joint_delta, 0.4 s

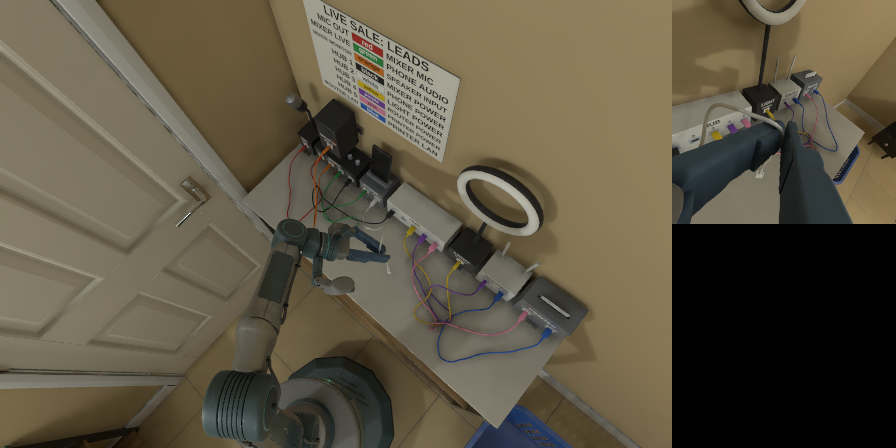R joints -22 8 110 115 -76 115, 530 -32 1079, 35 -81 -48, -92 -40 0, 2. Torso joints 20. Base. Camera 273 -177 2046, 27 28 -92, 45 -88 -14

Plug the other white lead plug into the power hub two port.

R477611392583345585498 B500500500
